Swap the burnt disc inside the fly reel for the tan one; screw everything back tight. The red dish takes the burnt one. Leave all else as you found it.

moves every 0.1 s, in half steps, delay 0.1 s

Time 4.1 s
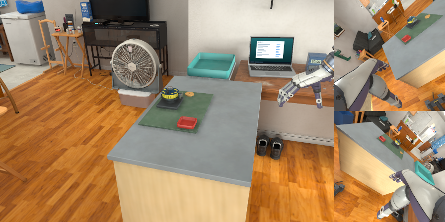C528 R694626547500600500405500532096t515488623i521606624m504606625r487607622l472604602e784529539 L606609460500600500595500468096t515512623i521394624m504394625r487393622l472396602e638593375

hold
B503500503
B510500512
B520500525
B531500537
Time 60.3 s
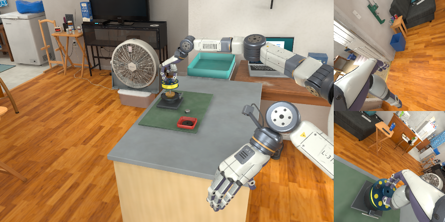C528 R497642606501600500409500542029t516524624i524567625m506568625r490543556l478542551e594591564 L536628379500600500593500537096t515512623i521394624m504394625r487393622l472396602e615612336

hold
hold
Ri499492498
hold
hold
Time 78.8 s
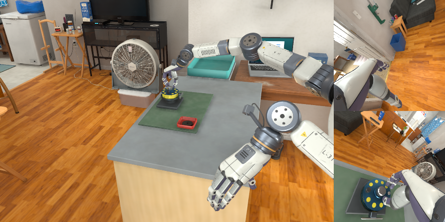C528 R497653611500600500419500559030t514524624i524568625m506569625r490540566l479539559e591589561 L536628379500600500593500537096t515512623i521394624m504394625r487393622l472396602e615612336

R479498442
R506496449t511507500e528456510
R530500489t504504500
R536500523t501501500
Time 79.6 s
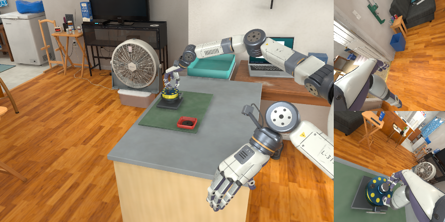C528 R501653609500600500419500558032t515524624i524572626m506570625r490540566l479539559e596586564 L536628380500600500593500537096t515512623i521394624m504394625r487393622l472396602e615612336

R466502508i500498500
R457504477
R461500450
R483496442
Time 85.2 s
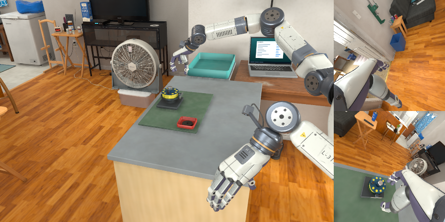C528 R510627595500600500425500566060t515509624i524584625m506584626r490540564l478539558e609563562 L536628379500600500593500537096t515512623i521394624m504394625r487393622l472396602e615612336

Rl501500501
hold
R499500498
hold
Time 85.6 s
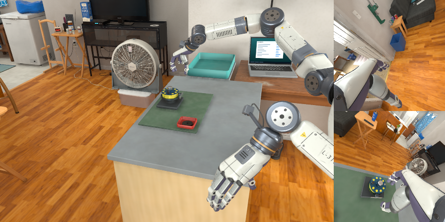C528 R510627595500600500425500566060t515509624i524584625m506584626r490540566l479539559e609563562 L536628379500600500593500537096t515512623i521394624m504394625r487393622l472396602e615612336

hold
hold
hold
hold
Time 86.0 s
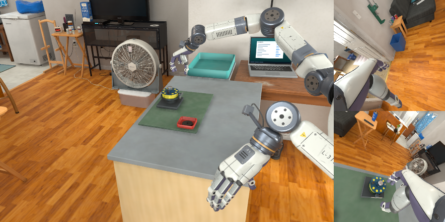C528 R510627595500600500425500566060t515509624i524584625m506584626r490540566l479539560e609563562 L536628379500600500593500537096t515512623i521394624m504394625r487393622l472396602e615612336

done
